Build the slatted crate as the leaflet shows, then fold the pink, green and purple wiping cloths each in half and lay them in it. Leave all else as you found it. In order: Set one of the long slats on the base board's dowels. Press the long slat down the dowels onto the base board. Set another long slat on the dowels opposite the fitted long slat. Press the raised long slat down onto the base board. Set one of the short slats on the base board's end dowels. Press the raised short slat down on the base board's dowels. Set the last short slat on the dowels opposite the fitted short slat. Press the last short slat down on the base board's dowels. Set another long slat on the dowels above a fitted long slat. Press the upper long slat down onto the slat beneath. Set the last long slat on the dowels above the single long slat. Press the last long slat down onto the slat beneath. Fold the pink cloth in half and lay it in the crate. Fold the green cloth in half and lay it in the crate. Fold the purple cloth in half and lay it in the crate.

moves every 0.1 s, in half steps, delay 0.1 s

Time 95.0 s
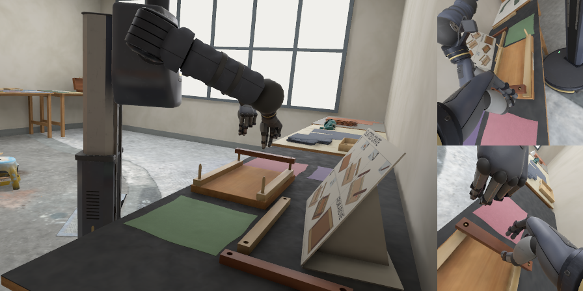C511 R556556571501600500542500591037t515521625i524573626m507573625r490540566l478539559e536504469 L532548594500600500493500600000t514458622i524451625m506450625r490458560l479460555e463481645

hold
R503500497t500506500i500494500m500496501 L502500496
R509500495 L502504490
R519502491t500506500i500493500m500495500 L506508483
R526502486t500505500i500493500m500494500 L509510475
R534502483500502500500t500505500i500493500m500494500 L512512468
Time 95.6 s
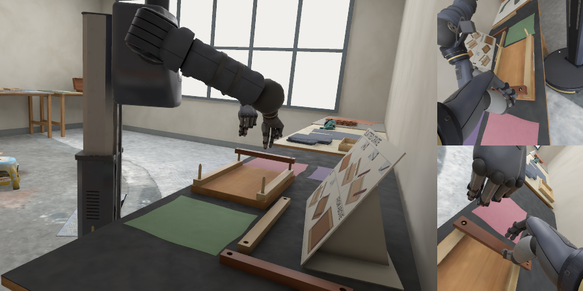C511 R559556569501600500542500591026t515527625i524566626m507568626r490540566l478539559e536504468 L533549591500600500493500600000t514458622i524451625m506450625r490458560l479460555e465483644

R538504480t500505500i500493500m500494500 L515516463
R540504479t500505500i500493500m500494500 L516516461
R540504479500502500500t500505500i500493500m500494500 L513516462
R535504481t500505500i500493500m500494500 L510520469
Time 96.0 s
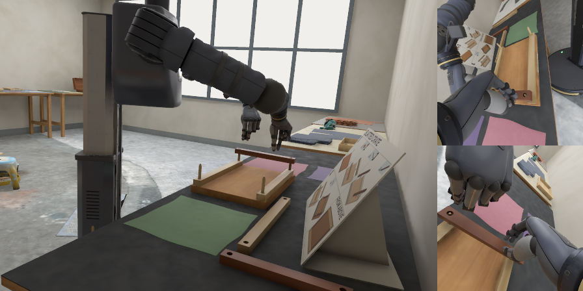C511 R566557566500600500543500590013t515532625i524559626m507561626r490540566l478539559e537504466 L536552584500600500493500600000t514458622i524451625m506450625r490458560l479460555e470486643

R526502486t500506499i499494499m500494499 L506522481m500501500
R520500489t500506499m500494499 L504516491
R511502494t500505500m500494500 L502512496
R504508495 L500514500
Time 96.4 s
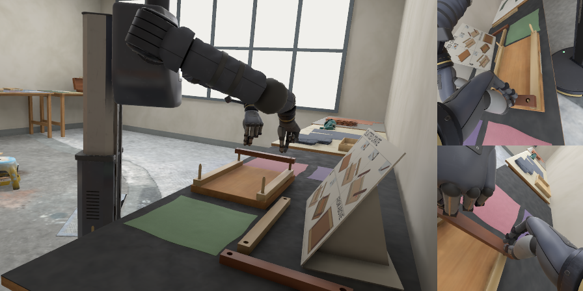C511 R572557562500600500544500590000t515539624i523551625m507553625r490540566l478539559e537504464 L538557579500600500493500600000t514458622i524451625m506450626r490458560l479460555e473490641

R501514498t500504500m500498500 L499516502e504496500
R500518500t501511496i499495498m499495497r500500499 L498516499e507496499
R499520502t503524489i497488495m498489493r500500497l501500498 L500518500e503506497
R500518500t502517492i498491496m499491495 L500520500
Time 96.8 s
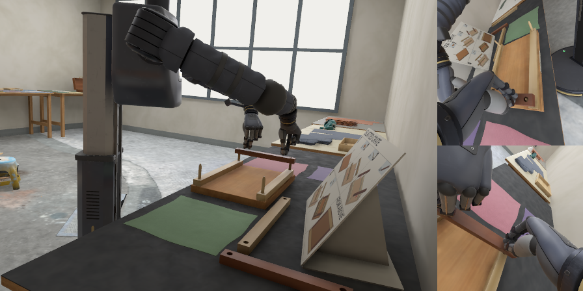C511 R573560562500600500544500590000t515542624i524551625m506550625r490540566l478539559e536505465 L538560579500600500493500600000t514458622i524451625m506450626r490458560l479460555e474490641

R498516499t501506498i499495499m501496499r500500497l501501497 L500518500
Rt500499500i499498499m502502501r500500497
Rr500500497l500500498 Lt500493497i498504498m500504497
Ri499498499m500501500l500500498 Lt503477490i496511495m499511493
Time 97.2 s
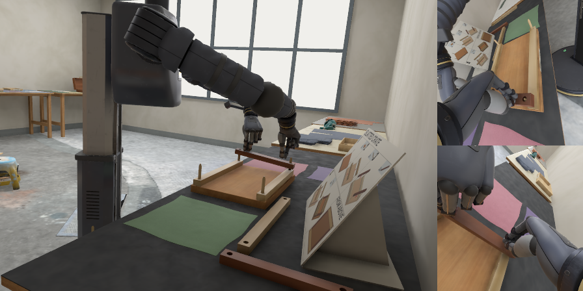C511 R572563561500600500544500590000t516544624i524551626m506548624r490540562l479540556e536506465 L538562579501600500493500600000t514458623i524451625m506451625r490458560l479460555e475490641

Rr500501499 Lt505465479i494518490m498518488r500500499l500500499
L500510504t505465479i494518490m497518488r500499497l500500498
R502502501t500503499 L500514504t505466479
R502504501r499501500 L500516504i494518490r500499497l500499498
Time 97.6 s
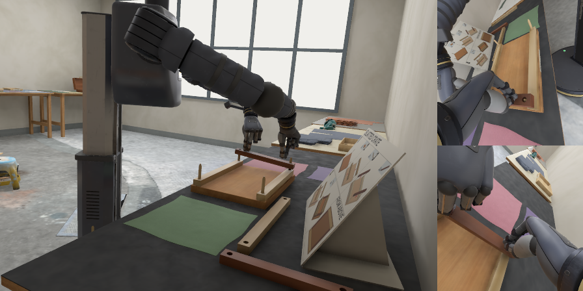C511 R572563561501600500544500590000t515541624i523549625m506548624r491540560l479540554e536507465 L537562578500600499493501600000t515453621i523452625m507451625r490458559l478460554e475491641

R502506501 L500518504t506467480l500499498
R501510503t500502499i501501500 L500520504r500499498
R501512503l500500501 L499524506502502501500t506468480l500499499
R501512503t499502499 L501524507t505474485i496513493m498514491r500499498l500499498
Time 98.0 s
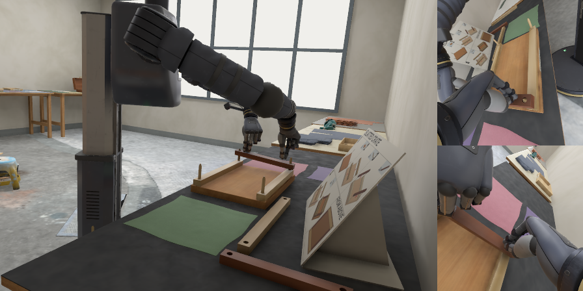C511 R572564561501600500544500590000t515541624i524549625m506548624r490541560l479540554e535507465 L537564578500600499493501600000t515452621i524453624m506451624r490457556l478459551e475491641

R504510502 L501524507t504482490i497509496m498510494r499499498
R502510501i500502500 L500520504t502490495i499506498m498506497r499499498l500499498
R500510500 L499516502t501498498i502503499m497502499r500499498l500499498
R500510500 L497518501t500505500i500499500m497499501r500499499l500499499
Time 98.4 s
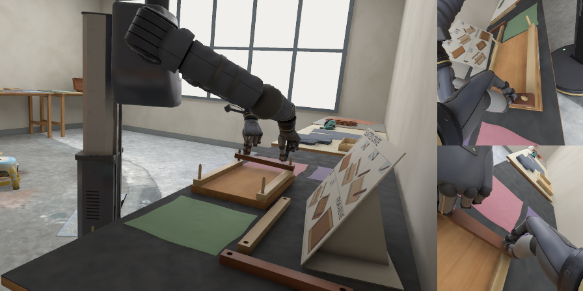C511 R573566562500600500544500590000t515541624i524549625m506548624r490541561l478540555e535508465 L538566579500600500494500600000t516453622i525450625m508451625r490456554l478458549e475492640

R500508500i501502500 L497518501t501505500i500498501r500501502l501501502
R502508501 L497518501t501504500m500498501r500502504l501502504
R502508501 L499514502r500502505l501502505
hold
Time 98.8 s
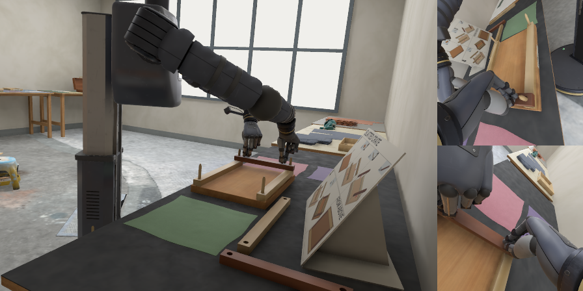C511 R573568562501600500544500590000t515541624i524549625m506548624r490541561l478540555e534509466 L538569579500600500494500600000t515458621i524451625m505451625r490458557l478459551e476493640

Rt500509496i499499499m499498499 L499510502r500501502l501501502
Rt502524488i497491495m499491494 Lm500499501r500500501l501501501
Rt505537478i495484491m498484490r500501498l501500499 Lr500500501
Rt506537477i495483490m499484489r500501497l500501498 Lr500500501
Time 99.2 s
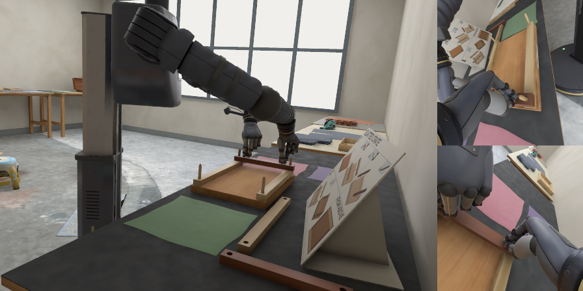C511 R572569562501600500544500590000t514544622i524547625m504546623r490541561l478540555e534509466 L538569579500600500494500600000t515458621i524451625m504451625r490459560l479460554e476493640

Rt506534479m500486491
R504504500i495482490r500501497l500501498 Lm501499501
Ri495480489m498485490l500501498 Li501498501
R502504501499502502500t505532480r500501498
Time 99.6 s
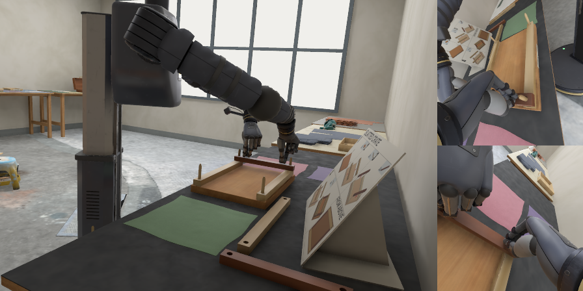C511 R573568562501600500544500590000t516548621i524550625m506546623r490542557l478541553e534509466 L538569579500600500494500600000t515459621i524452625m505451625r490459560l479460554e476493640

Rt504529482i495483491m498487491r500501498l500501498
R500504500500500500500t502521487i496487494m498490494r500501498l500501498 Lm500499500l500500501
Rt500513492i498491497m498494497r500501498 Lt501500500
R502510501t498505496i499496499m498498499r500501498l500501498 L499514502
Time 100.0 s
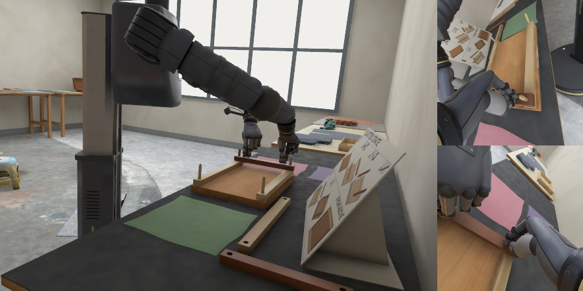C511 R573568561500600500544500590000t517548621i524550625m506547623r490543555l478543550e534509466 L538569579500600500494500600000t515459621i524452625m505451625r490459560l479460554e476493640

R501516503t497497500i499501501m499502502r500501498 L499518502m500501500
R500522500t498494501i500503501m502504503r500500501l501499501 L498524504i501498501
R503526499r500499503l501498503 L498526504
R503528499t498496500i502504501m500504502r500498505l501498504 L499528506
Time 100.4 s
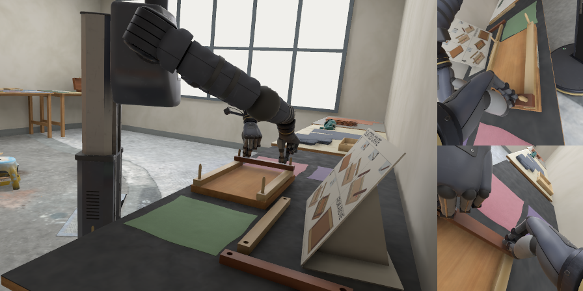C511 R573569562501600501544499590000t515546621i524548625m505546624r490544554l477543549e534509466 L538569578501600500494501600000t515459621i524453624m505452625r490459560l478460555e476494640

Rl501498504
Rt497496500i502505502r500499503 Li502495502
Rm499505502 Lt501499500
R502522496t497496501i503506502r500500501 L499524506
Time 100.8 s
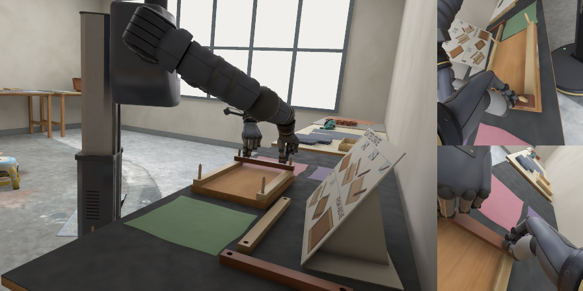C511 R573569562501600502544498590000t515545620i524547624m505546624r490542559l479540554e534510467 L538569578501600499494501600000t514460621i524455624m505453624r490459560l478460555e476494640

R503500499t497488502i504514503m499513504r500500502l500500502e508490497 L500512504i502494502
R502470501t496474503i506528504m499526505l500499504e514476493 L499498502
R503436488t498466502i503534503m499534503 L499488502
R499420462i502528501m501522500r500500502l500499504 L499482497i501497501
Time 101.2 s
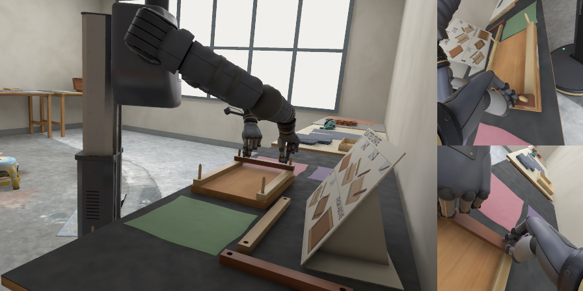C511 R573564562500600500544500590020t511528622i528562628m503564628r490542561l478540557e537506463 L538568579500600500494500600000t515459621i525450626m505452625r490459560l478460555e476493640

R497442424t501486500i500517498m502514498l500500502 L498474495t500493498i499503499m500503498
R500474394t502496500i498508498r500500502 L497468497t502479490i496512495m500511494
R503494381t502500501i497506498r500500502l501500501e499496385 L501464498t504467480i494518490m499517488r500500499l500499499
R502502380i497502498e490496386 L500462500t503474485i495514492m500514491r500499497l501499498
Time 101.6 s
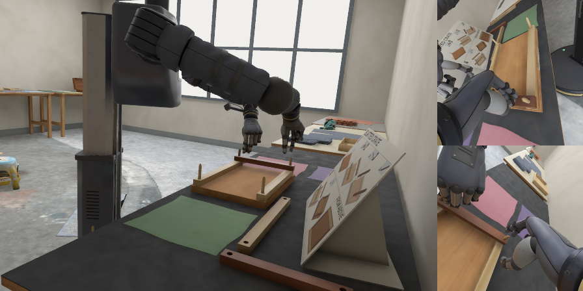C511 R573554547501600500544500590059t512509623i528582628m505583627r490542563l478539559e539503448 L537563578500600500494500600000t516456621i525451625m505453624r490459560l478460555e475492641

R501500382i498500498m501500499e482494389 L499460502t502486492i497509496m501506496
R498500383t501501500r500499501e475490394 L498460499t501495497i502508497m500502499r500499497l500499498
R499498381t501501500i499499499m501499499 L500464500t500504500i506506499m500498501r500499497l500499498
R501498382 L500470500t498510502i500499500m501495503
